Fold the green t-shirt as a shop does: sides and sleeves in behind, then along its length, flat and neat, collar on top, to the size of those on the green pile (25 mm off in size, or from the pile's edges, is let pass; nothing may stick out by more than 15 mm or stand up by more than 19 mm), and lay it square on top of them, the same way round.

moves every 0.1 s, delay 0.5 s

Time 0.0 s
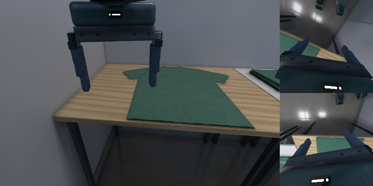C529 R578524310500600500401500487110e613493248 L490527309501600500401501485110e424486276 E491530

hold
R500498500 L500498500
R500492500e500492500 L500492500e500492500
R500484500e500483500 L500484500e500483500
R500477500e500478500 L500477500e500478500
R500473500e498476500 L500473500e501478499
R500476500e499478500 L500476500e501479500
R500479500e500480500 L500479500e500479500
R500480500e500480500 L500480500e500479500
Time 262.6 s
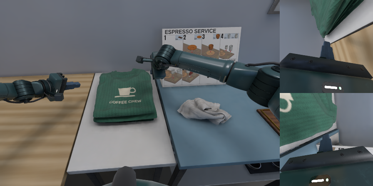C541 R516596399486575565493434575000e579550313 L426601380554543572452586484000e381533281 E495542

R501499496 L498504485507512498500
R502498496 L498504485507512498500
R502498496 L499504485507512497500
R501499496e504495499 L499504484506512497500
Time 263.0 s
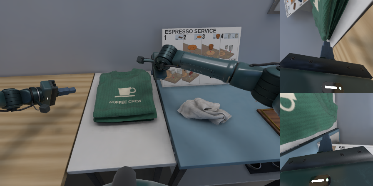C541 R517595397487575565493434575000e581549313 L424603373570534563453588504000e380537280 E495542

R501499496 L498504484506512497500
R502499496 L498504486506511498500
L500503491504507499500
R500500499
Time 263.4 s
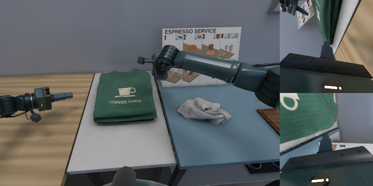C541 R517594395486575565493434575000e582549312 L423604367580527554457588520000e380541280 E495542

hold
hold
hold
hold
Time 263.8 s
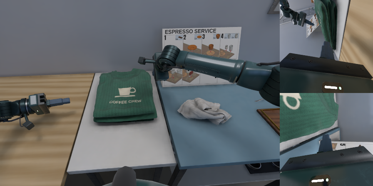C541 R518594393487575565493434575000e584548312 L422606360589519541466587535000e382547281 E495542

L500500501
hold
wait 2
L500500500500500500528
hold
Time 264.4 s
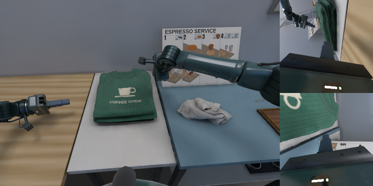C541 R518594393486575565493434575000e584548312 L422606359590518539467587537000e382547281 E495542

hold
hold
hold
hold
L500500500500500500528
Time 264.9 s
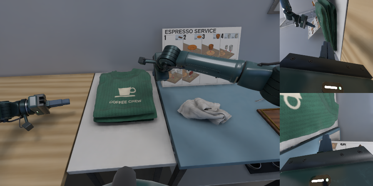C541 R518594393486575565493434575000e584548312 L422606359590518539467587537005e382547282 E495542

hold
hold
hold
hold
hold
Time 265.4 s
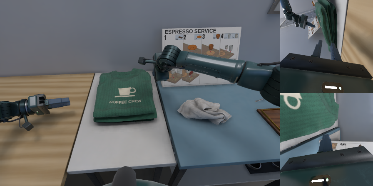C541 R518594393486575565493434575000e584548312 L422606359590518539467587537028e382547282 E495542

hold
hold
R500501503 L500498507498495501496
R500501506 L501496513495490502492
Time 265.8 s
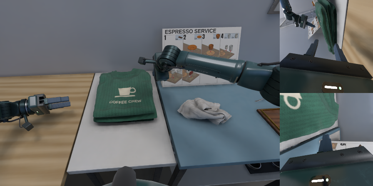C541 R518594393486575565493434575000e584548312 L422606359590518539467587537056e382547282 E495542

R500501506500501499500 L502495516493488502500
R501501507 L502495516493488502496
R500501507 L502495515493488503500
R500501507 L502495515493487503496
R500501506 L502495515493487503500
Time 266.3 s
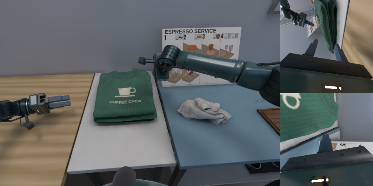C541 R518594394487575565493434575000e584548312 L422605361588520543464587533051e382546281 E495542

R500502507 L501496515493488503496
R500502507500500499500 L502496516494488502500
R500502507 L503496516494488502494
R500502507500501499500 L505496517492487501500
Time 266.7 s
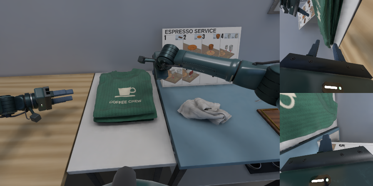C542 R518595397488575565493434575000e581548313 L423603368578528556456589516041e380541280 E495542

R501503508 L508495519491485500495
R501503508501501499500 L510496520491483500500
R500503508 L509496519491483500494
R500504508501501499500 L509496519491484500500
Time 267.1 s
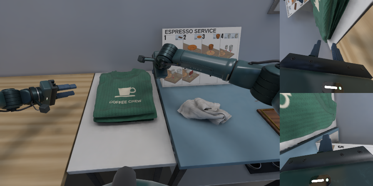C541 R518595400488575565492434575000e579548313 L424601375565537566452588499032e379536279 E495542

R501504509 L509495520492484500495
R501504509501501499500 L509495520491483500500
R501503508 L509497519491484499496
R500504507 L513498517492486497500
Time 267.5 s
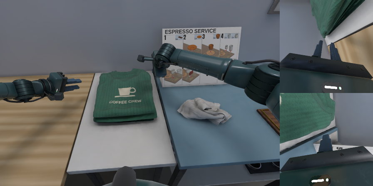C541 R518596403490575565493434575000e576549314 L428599383548546574455586476021e382532282 E495542

R500505508 L515502515492488496500e519504516
R500505508 L517504515492490495500e520508516
R500505507500501499500 L517504515493490494497e520509515
R500506507 L517504514493490494500e520509513
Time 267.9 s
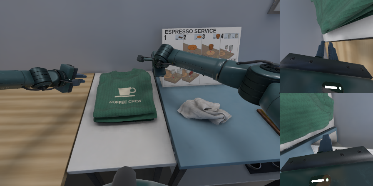C541 R519598407492574566493433574000e573549315 L432597392530557577464581454011e388531288 E495542

R500506507 L517504514493490495495
R500506507 L517504514492490495500
R500505507 L517503513493491495500
R500506505 L511507508496494497500
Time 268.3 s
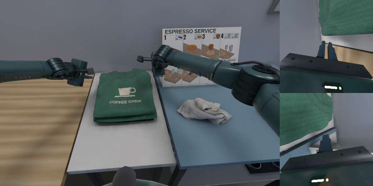C541 R519600411492574566493433574000e569550316 L439598399521564574479577439006e397532295 E495542

R500508502 L503510503
R499509501 L499511500
R500508501 L499511500
R500508501 L500511500
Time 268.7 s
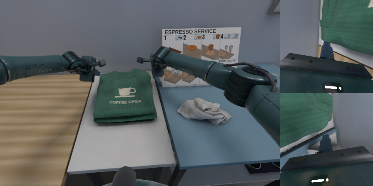C541 R519603414493575566493433574000e565552316 L446600405515571569495570429000e407536302 E495542

R500509501 L500512500
R500509501 L500512500
R500508501 L500512500
R500508501 L500511500
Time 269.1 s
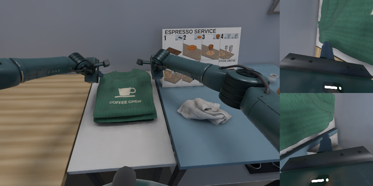C541 R519607415493574566493433574000e562554316 L448605406514572568499568427000e413540304 E495542

R500507501 L500510500
R500505501 L500507500
hold
hold
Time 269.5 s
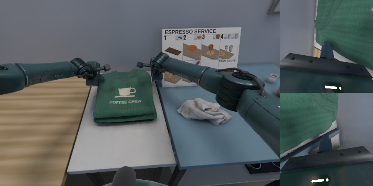C541 R519611416493574566493433574000e560555316 L448610406514572568499568427000e414542304 E495542

hold
R499500500
R496500500500499501500
R494499499500498502500
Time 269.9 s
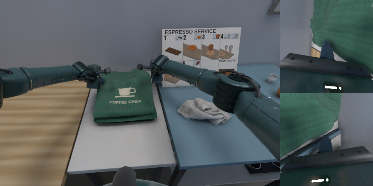C541 R519613416493574566493433574000e559557316 L448613406514572568499569427000e415545304 E495542

R494500499500498502500
R495500499500498502500
R494500499500497502500
R494500500500497503500
R494500500499498503500
R494500499499498502500
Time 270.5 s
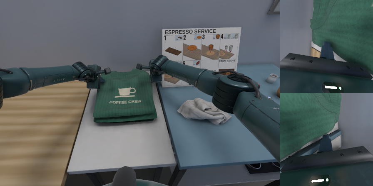C541 R517613416491574566493433574000e558557316 L448613406514572568499568427000e415545304 E495542

R494500499500498502500
R495500499500498502500
R495500500500498503500
R494500500500498503500
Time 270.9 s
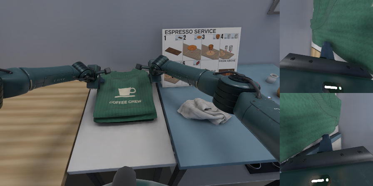C541 R515613416486574566493433574000e558557316 L448613406514572568499568427000e415545304 E495542

R494500499500498502500
R494500499500498502500
R494501500499497502500
R494501500499497502500
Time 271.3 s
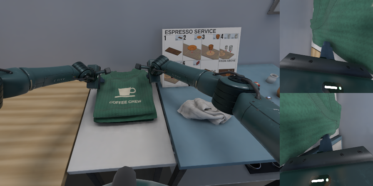C541 R513613415482574565493433574000e558558315 L448613406514572568499568427000e415545304 E495542

R494500499500498502500
R495500499500498503500
R495500499500498503500
R496500499
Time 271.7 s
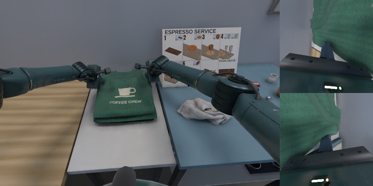C541 R510613415477573565493433573000e558558315 L448613406514572568499568427000e415545304 E495542

R498500500500499501500
hold
hold
hold
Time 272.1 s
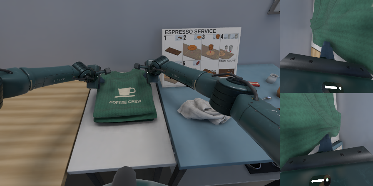C541 R507613415472572563493433574000e557559315 L448613406514572568499568427000e415545304 E495542

hold
hold
hold
hold
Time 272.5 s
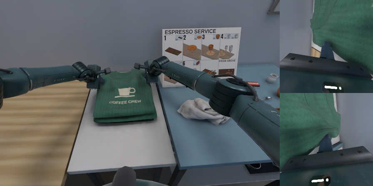C541 R507613415470572563493433573000e557559315 L448614406514572568499568427000e415545304 E495542

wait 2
R503500500500501498500
R506499500500503497500
R507499501500503497500
R508500501500503497500
R508500500500503497500
R508499500500503497500
R507500500500503497500
R507500501501503497500
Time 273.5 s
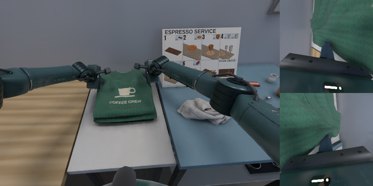C541 R508612415473572563493433574000e558559315 L448613406514572568499568427000e415545304 E495542

R507499501501503497500
R508499501500503497500
R508499500500503497500
R508500500500503496500
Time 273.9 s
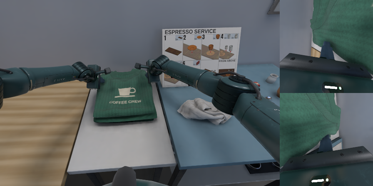C541 R512612415480574565493433574000e559558315 L448613406514572568499568427000e415545304 E495542

R507500500500503496500
R506500500500502497500
R504500500
hold
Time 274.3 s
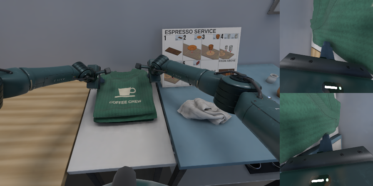C541 R514612415485574566493433574000e559557316 L448613406514572568499568427000e415545304 E495542

hold
hold
R499494499
R499489498500500501500 L500500500500500499500
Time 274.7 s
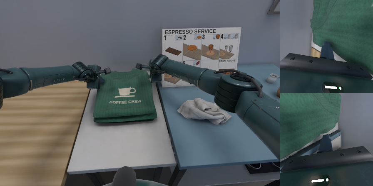C541 R517612415492575566493433574000e560556316 L448614406514572568499568427000e415545304 E495542

R499486498
R498486498500499502500
R499487498
R499489498500499501500
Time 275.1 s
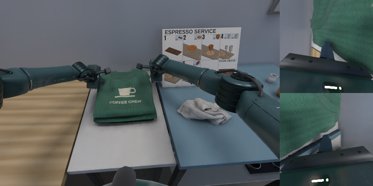C541 R518612415492575566493433574000e560556316 L448614406514572568499568427000e415545304 E495542

R493492498500498502500
R488497497500497503500
R486500496501497503500
R487501496501498503500
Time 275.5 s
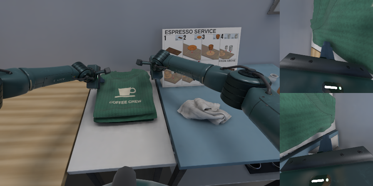C541 R517605414490574566493433574000e564553316 L448613406515572568499568427000e414545304 E495542

R487500496500498503500
R487501497500497503500
R492505498 L500501501
R498509499
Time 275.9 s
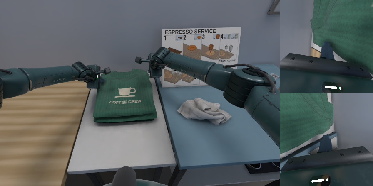C541 R514603413485574566493433574000e565553316 L448613406515572568500568427000e414545304 E495542

R500510500 L501501500
R500510500
R500510500
R501510500 L500501500
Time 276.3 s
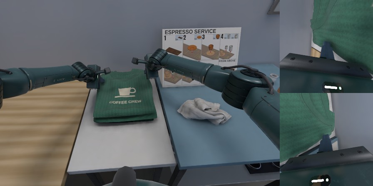C541 R508604411480572566493432573000e564554316 L448614406515572568500568427000e415545304 E495542

R501510500
R500510500 L500502500
R500510500
R501509500
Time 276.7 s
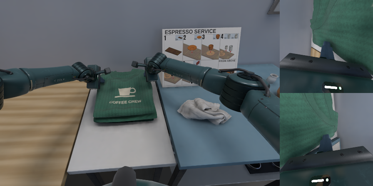C541 R508608411480572566493432573000e563555316 L448614406515572568500568427000e415545304 E495542

R500506500
hold
R500501500
hold
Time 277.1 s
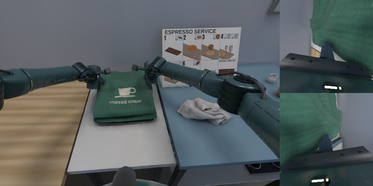C541 R508612411480572566493432573000e562558315 L448614406515572568499568427000e415545304 E495542

hold
R500501501 L500501501
R500501502 L500501502
R500501503 L500501503
R500500503 L500500503
R500500503 L500500503499500500500
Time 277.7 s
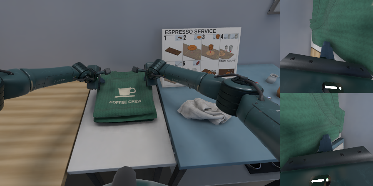C541 R508614411480572566493432573000e561559315 L448614406515572568500568427000e415545304 E495542

R500500503 L500501503
R500501503 L500501503
R500501503 L500501503
R500501503 L500500503
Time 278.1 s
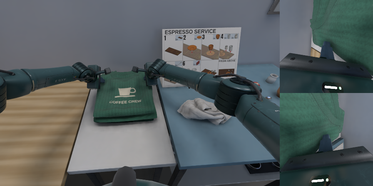C541 R508614412480572566493432573000e560559315 L448614407515572568499569427000e416546305 E495542

R499500503 L500500503
hold
R500500501
hold
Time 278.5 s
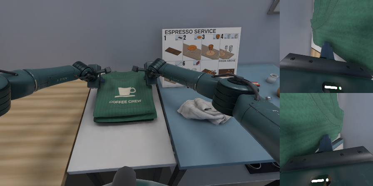C541 R508614413480572566493432573000e559559315 L448614408515573567499568426000e417547305 E495542

hold
hold
R500502501 L499501501
L499502501
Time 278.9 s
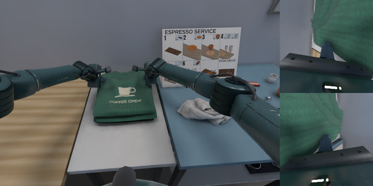C541 R508614414480572566493432573000e557559315 L448614409515573567499568427000e418548305 E495542

R500503501500499499500 L500503501
L500503501501501500500
R499502501 L500502502
R499501502 L499502503500500500500
R499501503 L500501503
R500501504 L500501503
R500501503 L500501503
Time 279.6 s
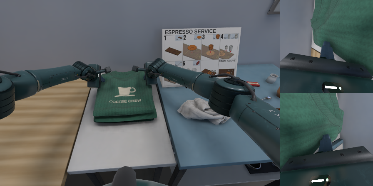C541 R508615415480572566493432573000e556559315 L448615409515573567499568427000e418549305 E495542

R500501503 L499501503
R499501503 L500500503
R500500503 L500501503
R500500503 L500501503
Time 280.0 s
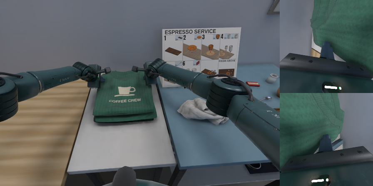C541 R508615415480573566492432573000e554559315 L448615410515572567499568427000e419550305 E495542

R500501503 L499501503
R499501503 L500501504
R500501503 L500501503
L500500502
